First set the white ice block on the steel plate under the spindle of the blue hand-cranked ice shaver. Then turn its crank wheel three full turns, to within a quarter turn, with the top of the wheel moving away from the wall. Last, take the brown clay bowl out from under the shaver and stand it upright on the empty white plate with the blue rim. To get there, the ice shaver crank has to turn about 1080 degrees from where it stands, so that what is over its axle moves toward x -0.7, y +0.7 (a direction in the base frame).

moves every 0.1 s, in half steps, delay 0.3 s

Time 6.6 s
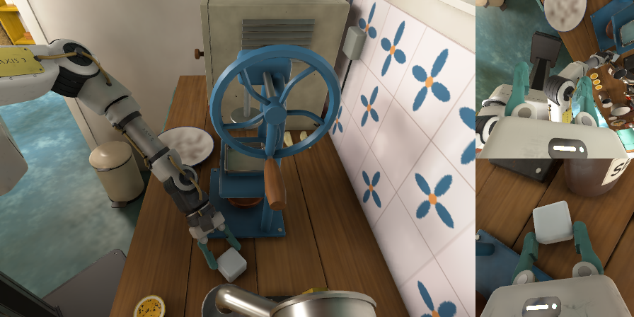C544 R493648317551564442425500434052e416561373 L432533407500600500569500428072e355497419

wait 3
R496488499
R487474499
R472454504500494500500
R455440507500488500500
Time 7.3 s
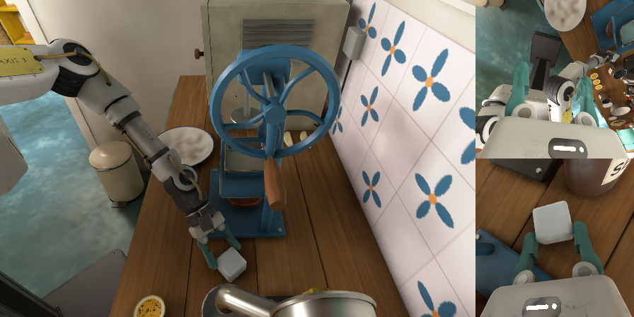C544 R493648317550564442425500434052e416561373 L432533407500600500569500428072e355497419

R438430514499478499500
R430426520499472499500
R433426534499468499500
R445428547500464500500
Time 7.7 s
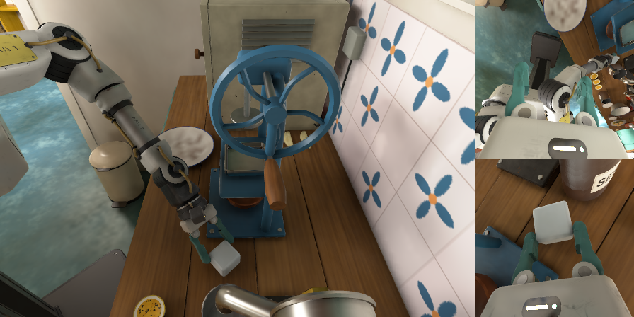C544 R488640318553565445428500431052e411553377 L432533407500600500569500428072e355497419

R464434562500462500500
R483442574500462500500
R494446582499462499500
R502448586499462499500
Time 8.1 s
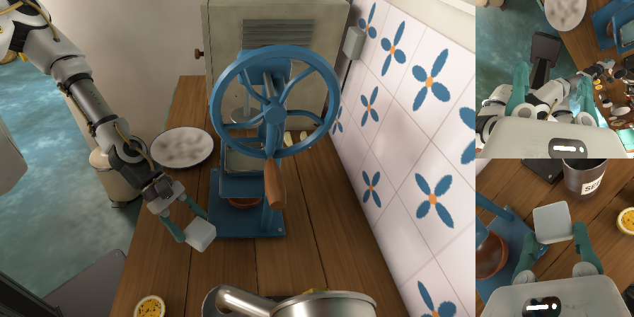C544 R475625325564565459446500416052e394539381 L432533407500600500569500428072e355497419

R502448589501462499500e453460486
R502450586501462499500e463460484
R500452579501464499500e471460484 L497498497
R501458569500470500500
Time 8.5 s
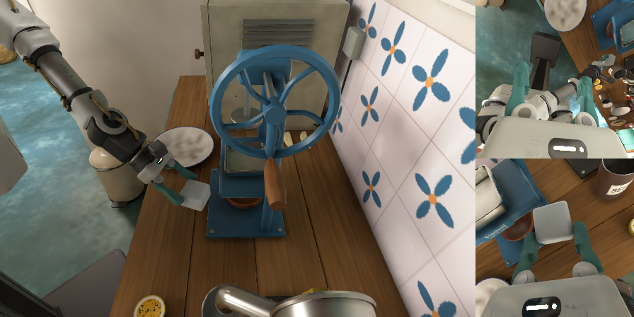C544 R473613342573565477470499404052e382528380 L432533407500600500569500428072e355497419

R500470550500478500500
R500480530500486497500
R499490513
R499496501500498500500
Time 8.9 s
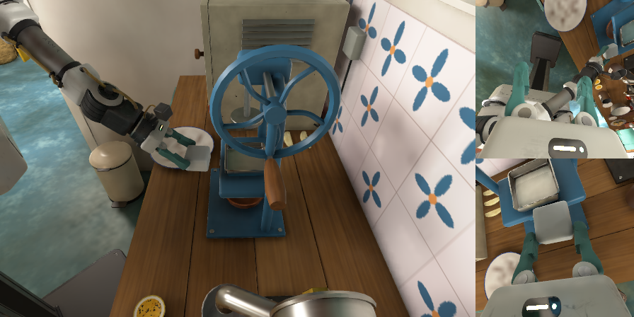C544 R473604359576565496495500400052e376519376 L432533407500600500569500428072e355497419

hold
hold
hold
hold
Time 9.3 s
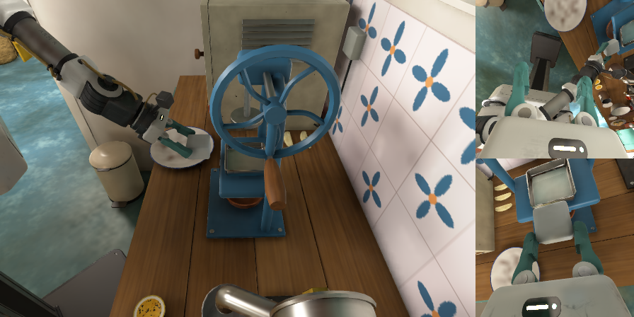C544 R473601363577564501501500400052e375518375 L432533407500600500569500428072e355497419

R507498498
R518498498
R538498500
R557498498
R575498499
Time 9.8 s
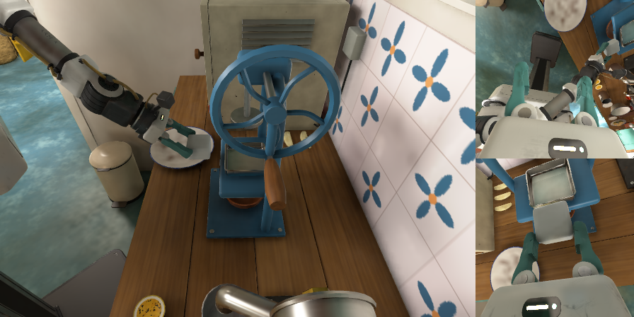C544 R474601363576565501501500400052e376517376 L432533407500600500569500428072e355497419

R585498497
R581500499
R565504498
R542512498
